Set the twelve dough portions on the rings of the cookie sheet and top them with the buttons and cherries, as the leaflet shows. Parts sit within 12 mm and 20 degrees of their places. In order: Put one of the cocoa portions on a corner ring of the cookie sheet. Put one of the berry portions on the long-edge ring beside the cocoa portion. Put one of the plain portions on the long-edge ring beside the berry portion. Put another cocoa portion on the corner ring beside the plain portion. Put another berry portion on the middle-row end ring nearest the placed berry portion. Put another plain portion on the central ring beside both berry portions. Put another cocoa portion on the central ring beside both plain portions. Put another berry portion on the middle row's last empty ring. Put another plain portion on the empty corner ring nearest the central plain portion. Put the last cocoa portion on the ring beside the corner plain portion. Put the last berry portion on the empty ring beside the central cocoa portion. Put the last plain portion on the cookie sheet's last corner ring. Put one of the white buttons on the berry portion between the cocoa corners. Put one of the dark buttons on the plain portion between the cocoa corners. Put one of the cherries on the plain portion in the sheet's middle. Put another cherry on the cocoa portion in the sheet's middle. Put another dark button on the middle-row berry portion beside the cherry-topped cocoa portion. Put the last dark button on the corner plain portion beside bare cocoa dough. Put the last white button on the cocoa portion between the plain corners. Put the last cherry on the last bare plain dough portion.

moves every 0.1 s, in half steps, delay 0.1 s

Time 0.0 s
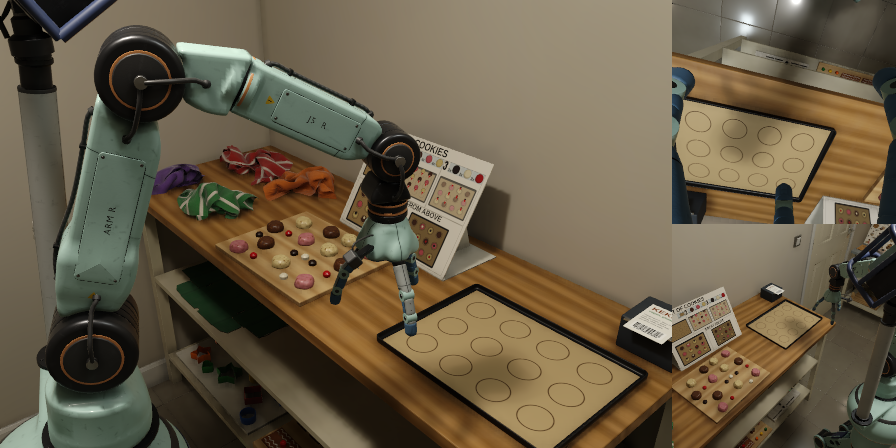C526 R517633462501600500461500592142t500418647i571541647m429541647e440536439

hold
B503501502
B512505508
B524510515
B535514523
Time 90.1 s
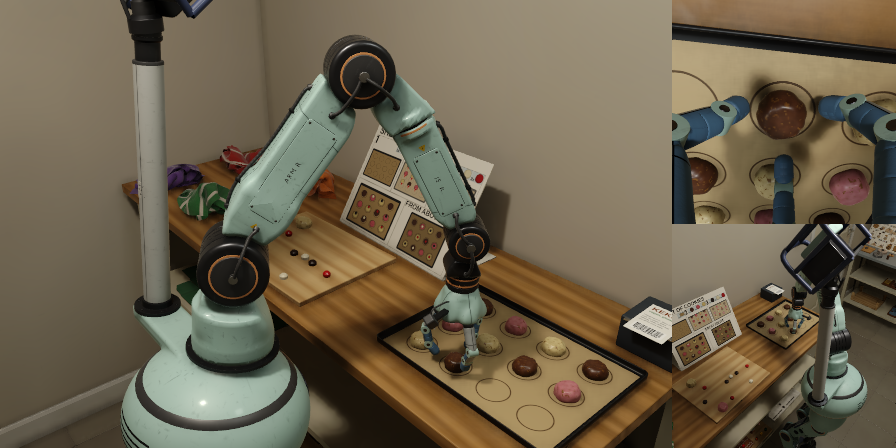C526 R552681496500600500475500597064t500460646i535520646m466520647e501546493

R428472570
R422490576
R418496578
R419500577
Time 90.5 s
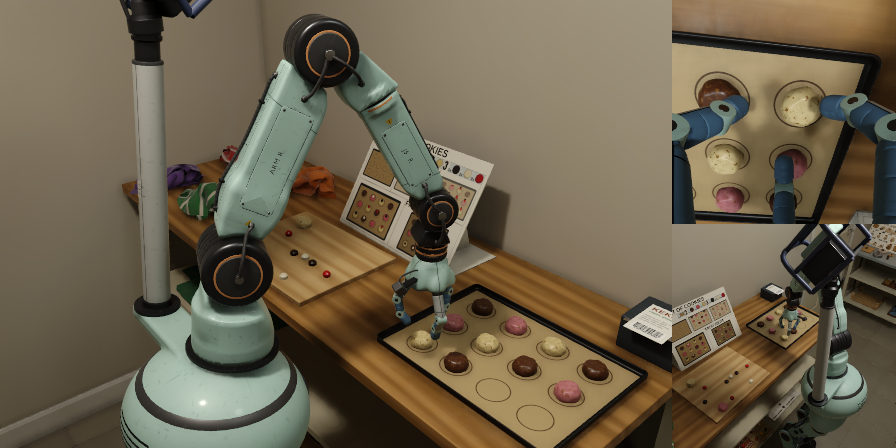C526 R537676511501600500475500597064t500460647i535520646m465520647e489540498

R418500578
R419500577
R421500578
R420500579
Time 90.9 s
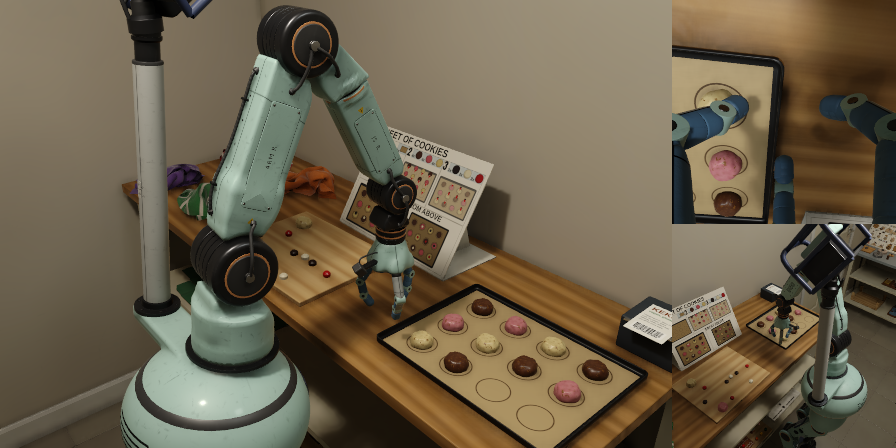C526 R519675528501600500475500597064t500460647i535520646m465520647e481538502

R417500580
R417500580
R418502578
R420502579501500503500
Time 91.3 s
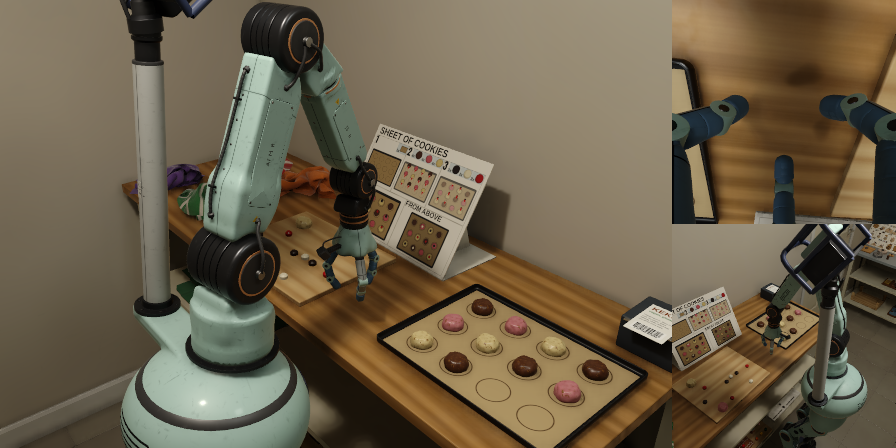C526 R499675547501600500475500597064t500460647i535520646m465520647e476538508

R417500580
R419500581
R420500579502500501500
R417502580
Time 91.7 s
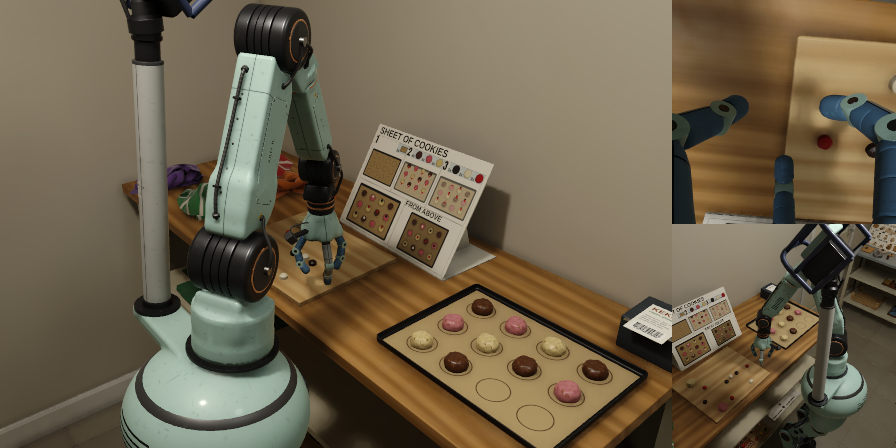C526 R483675562500600500475500597064t500460647i535520646m465520647e471541516

R417502580
R420502579
R419500581
R419500581
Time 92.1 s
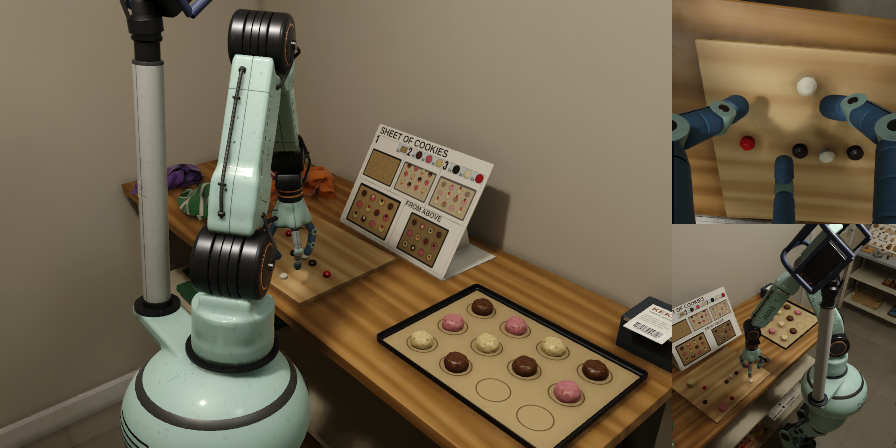C526 R466675579501600500475500597064t500460647i535520646m465520647e465544527

R417502580
R418502578
R420502579
R419506581
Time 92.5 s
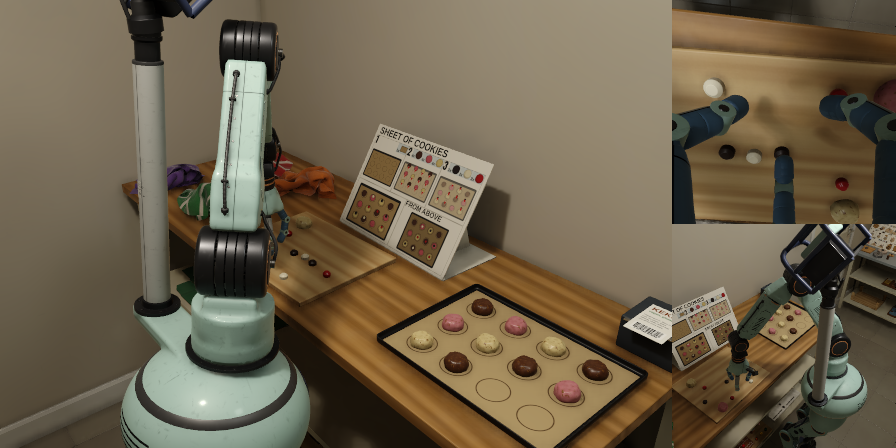C526 R448675596500600500475500597064t500460647i535520646m465520647e457551538

R421510578
R434516562
R453520545
R475514525
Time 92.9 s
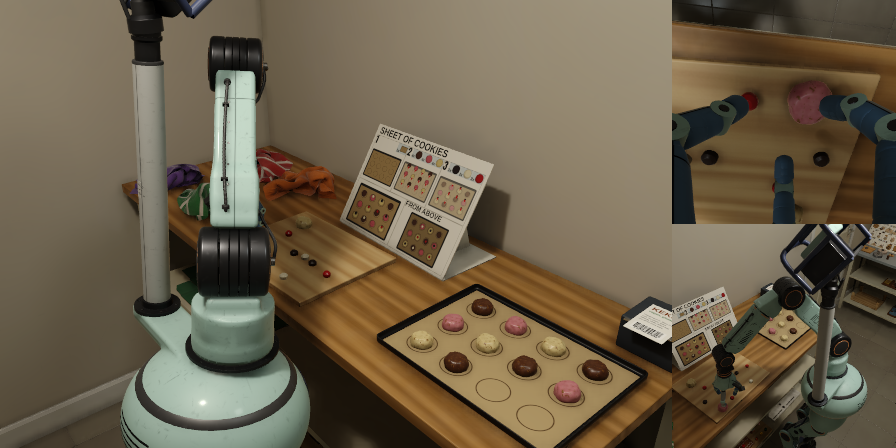C526 R432678611500600500475500597064t500460647i535520646m465520647e449560548

R491506509
hold
hold
R502520501500500500500t500505500i496498500m505497500
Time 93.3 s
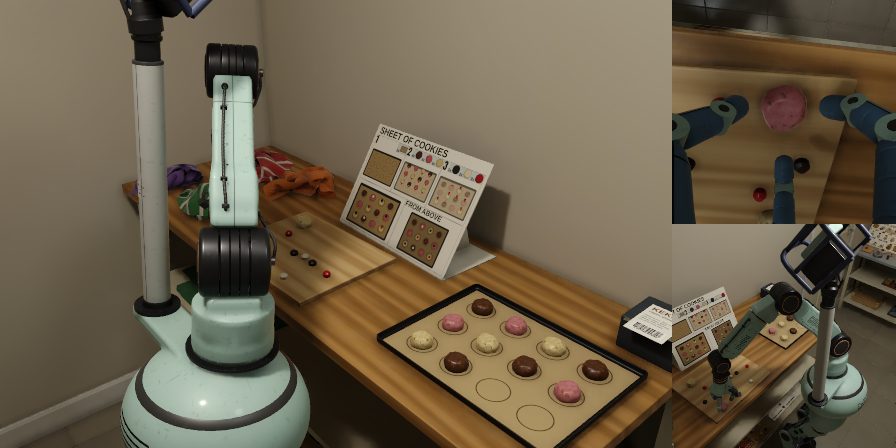C526 R430679613500600500475499597064t500460647i535520646m465520647e448561548

R500538500
R500538500t500505500i496498500
R500526500t500505500i496498500m505497500
R500514500t500505500i496498500m505497500
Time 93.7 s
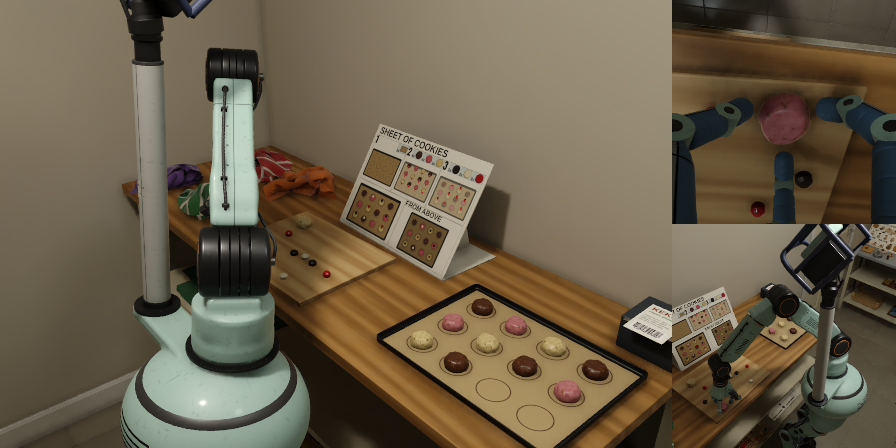C526 R430685613500600500475500597054t500465647i531518646m470517647e448564552

Rt500505500i496498500m505497500
Rt500505500i496498500m505497500
Rt500505500i497498500m505497500
Rt500502500i497498500m502499500
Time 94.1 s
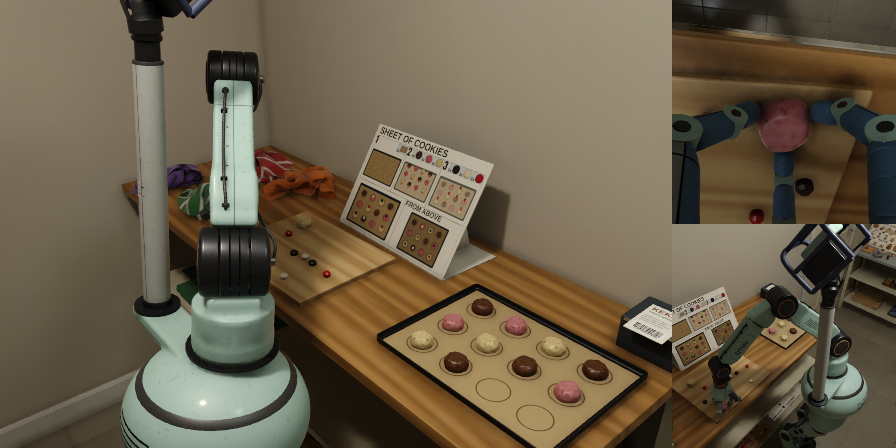C526 R430686613500600500475500597043t500471647i526516646m475514647e448564552

Rt500499500i496497501m500500499
Rt500504499i497498499m505497498
Rt500508497i493496497m510494496
R501496498t500511496i490494495m513492495
R508470493
R520444481t500509497
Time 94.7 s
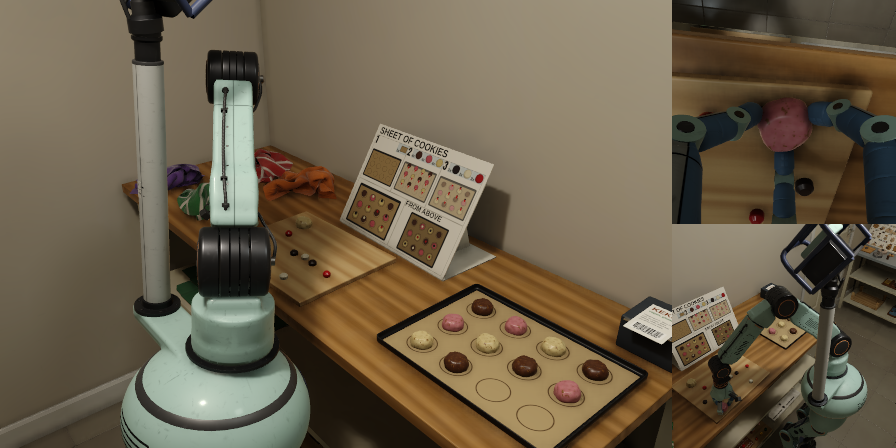C526 R430686612500600500475500597039t500473646i525515646m477514647e448563550

R543444455
R565462435
R578480424
R579494422
